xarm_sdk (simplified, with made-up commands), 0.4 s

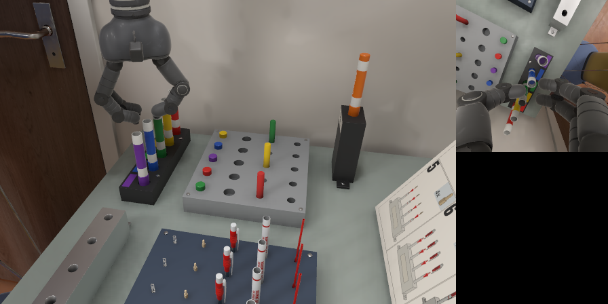R 533 10 104, 0 -1 -100, -100 -9 0, 18, tips 0 -22 159, 15 20 160, -15 17 159. Camera 633 -598 418, 6 83 -55, 100 -8 -1
arm.set_servo_cartesian([532.6, 9.7, 104.4, -179.9, -0.6, -84.8])
arm.set_gripper_position(101)
arm.move_thumb(0.0, -21.9, 158.6)
arm.move_index(15.2, 19.8, 160.3)
arm.move_middle(-15.2, 17.5, 159.3)

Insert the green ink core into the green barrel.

arm.set_servo_cartesian([535.8, 10.5, 109.3, -179.9, -0.5, -84.8])
arm.set_gripper_position(115)
arm.move_thumb(0.0, -22.8, 158.6)
arm.move_index(15.2, 20.8, 160.2)
arm.move_middle(-15.2, 20.8, 159.8)
